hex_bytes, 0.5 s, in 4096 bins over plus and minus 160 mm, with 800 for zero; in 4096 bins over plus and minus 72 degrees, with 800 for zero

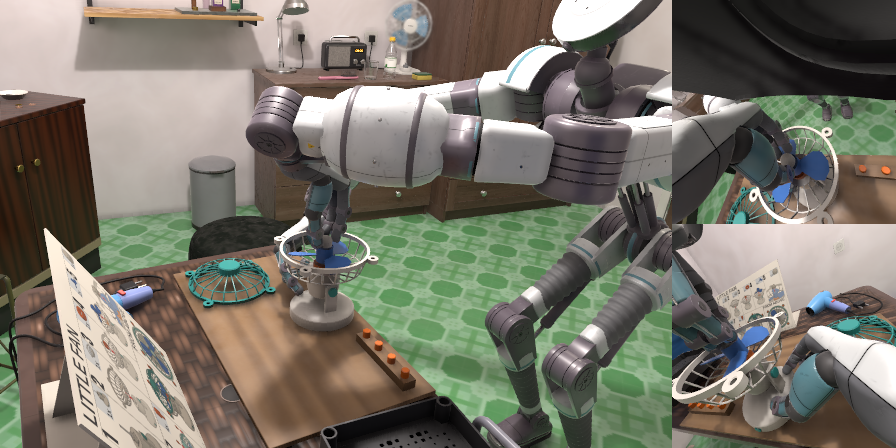R -16 566 983, 35 54 -76, -91 0 -42, 27, tips 23 25 153, 22 91 155, 9 54 90. L 2 437 941, 0 100 -2, -52 -1 -85, 22, tips 21 -37 153, 34 -79 155, 9 -79 154. Base. Camera 1338, 2 40 91, 100 -5 0

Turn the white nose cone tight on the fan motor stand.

800800800800800800C968008008008008008008008008008177F47FE7FA80A224C257FF82A8008007C78008007DA7FF800800800
